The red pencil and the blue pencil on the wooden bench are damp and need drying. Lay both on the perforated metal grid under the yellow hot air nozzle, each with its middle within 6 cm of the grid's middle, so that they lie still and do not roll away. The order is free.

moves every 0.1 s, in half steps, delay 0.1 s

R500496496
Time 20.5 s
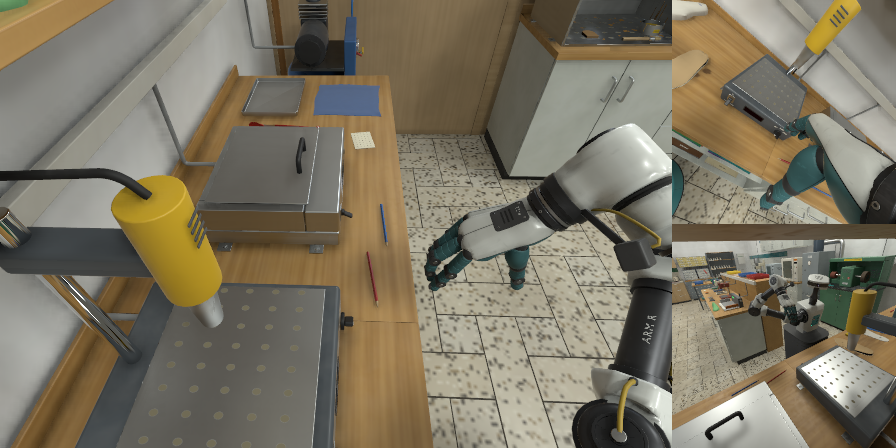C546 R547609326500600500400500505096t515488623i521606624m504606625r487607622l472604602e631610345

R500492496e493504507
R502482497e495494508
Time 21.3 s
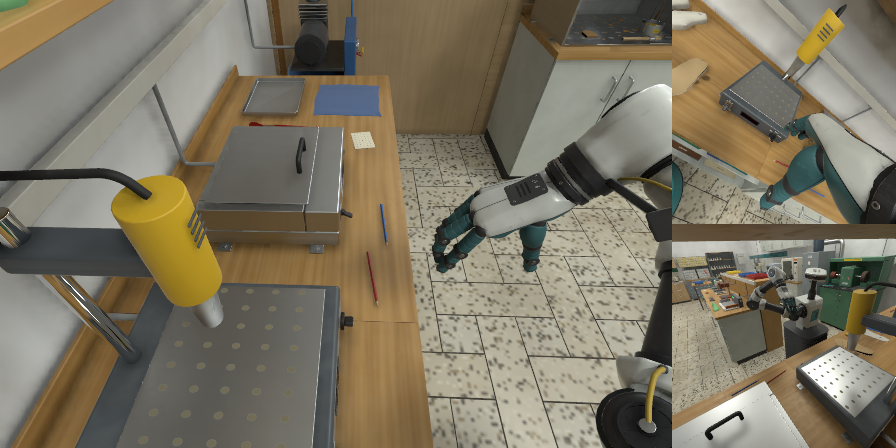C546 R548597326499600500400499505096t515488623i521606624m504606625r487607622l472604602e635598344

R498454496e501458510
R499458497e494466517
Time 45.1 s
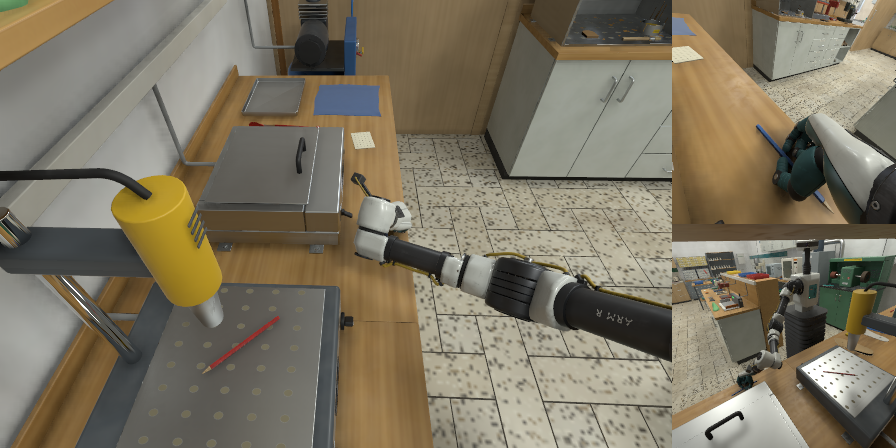C546 R528680424478591536586500551002t518534606i518558608m506543574r490540566l479539559e576633338

Rt500501499i500498499m500500499
Rt500504497i501495497m500500497r500500497l500500497
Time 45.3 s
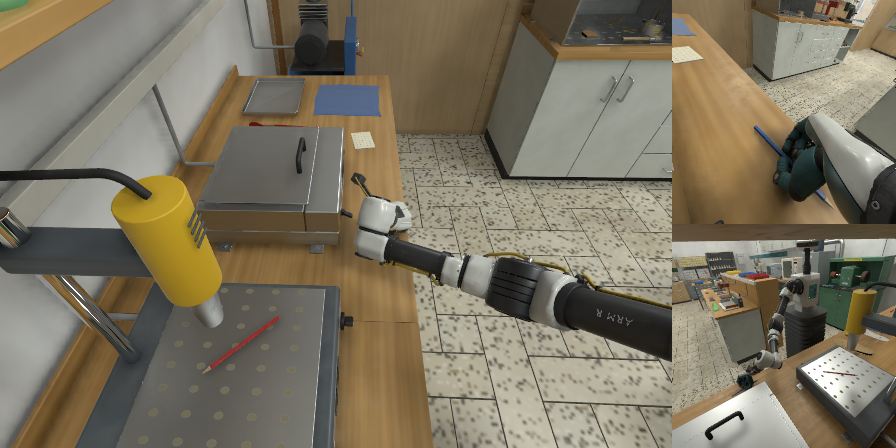C546 R528680424478591536586500551002t518534606i518557608m506543574r490540566l479539559e576633338

Rt500507496i501494496m500500497
Rt500505497i501495497m500500497r500500497
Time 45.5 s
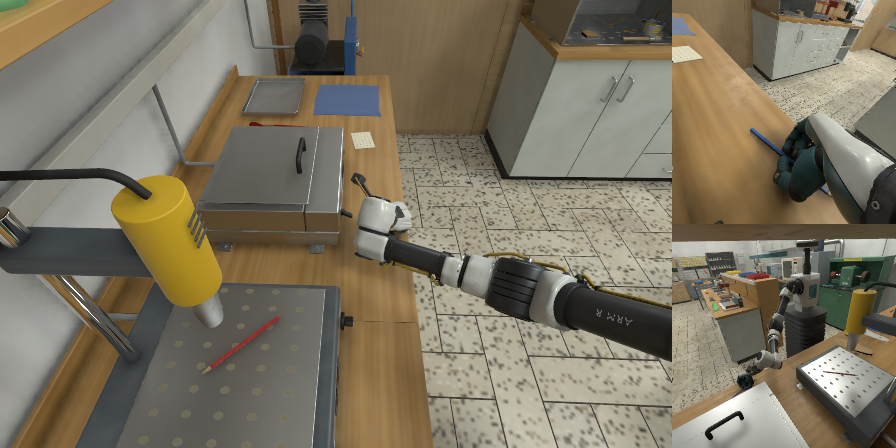C546 R528680424478591536586500551000t518536605i519555607m506543572r490540564l479539558e576633338

Rt501505499i501495499m500500497r500500497l501501498
Rt500504499i500496499m500500497l501501498
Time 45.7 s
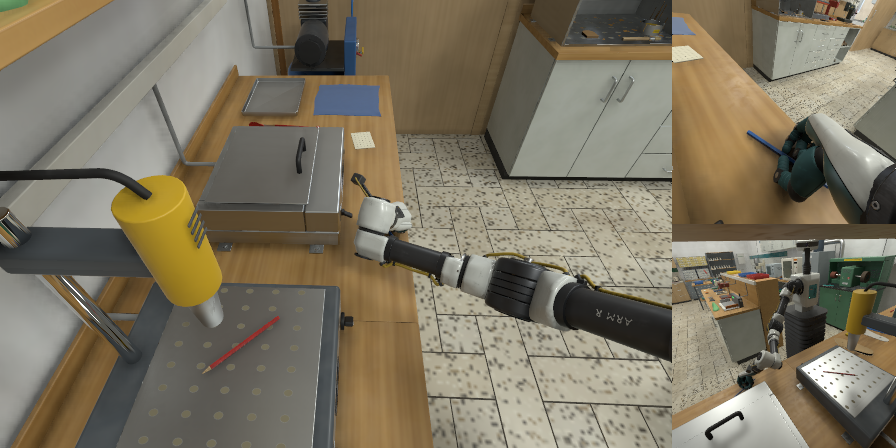C546 R528680424478591536586500551000t518536604i519555606m506543570r491540562l479540556e576633338

Rt500503500i500497499m500500497r500500497l500501498
Rt500504499i501496498m500500497r499500497l500500498
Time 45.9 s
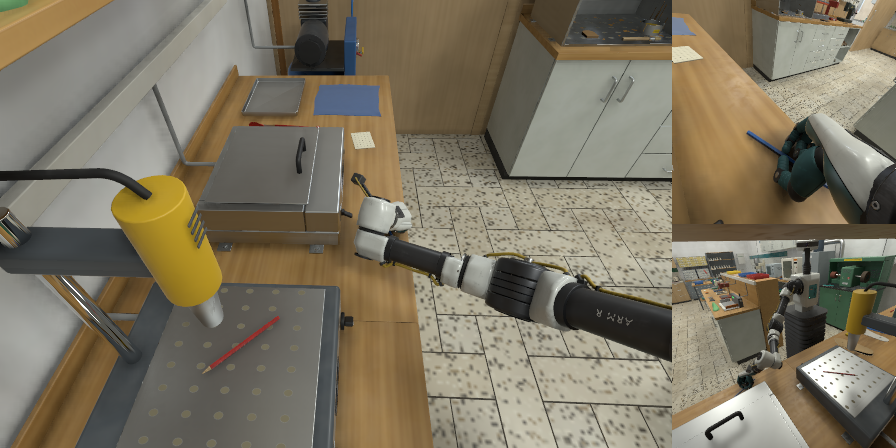C546 R528680424478591536586500551000t518536605i519555607m506543568r491540561l479540555e576633338

R501492498t500505498i501495497m500500497l500500498
R501482498t500506498i501494497m500500497r500501498l500501498
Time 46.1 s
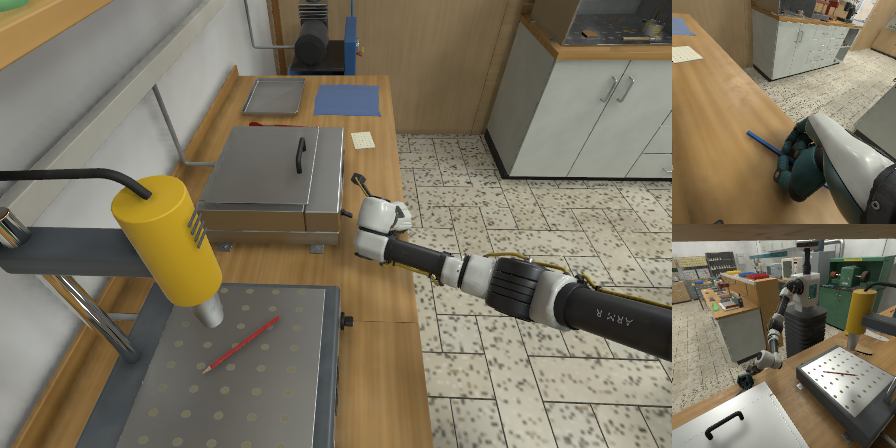C546 R528680424478591536586500551000t518536605i519555607m506543566r490540559l479540554e576633338

R502466497502500501500t501505498i501496498r500501498l500501498
R503450495t500502499i500498499m500501498
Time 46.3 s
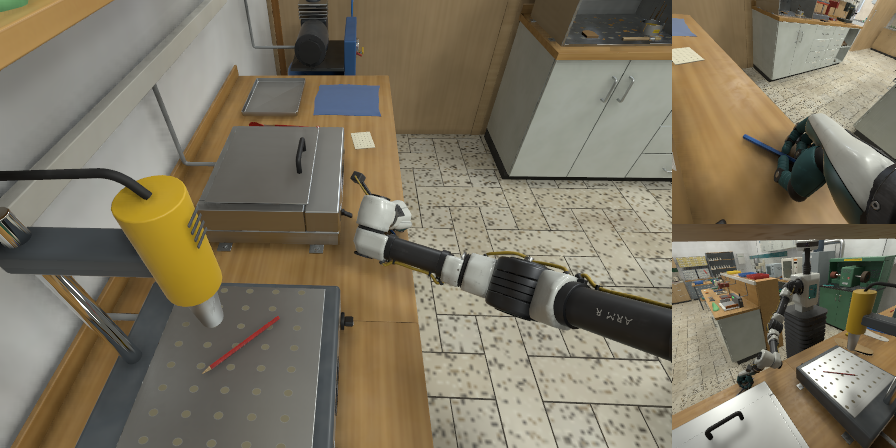C546 R528678424478591536586500551000t518536606i519555607m506544564r490541558l478541552e576633338

R500432493506498502500t500501499i500499499m500501499r500502499
R496414491511498505500m500501500r500501500
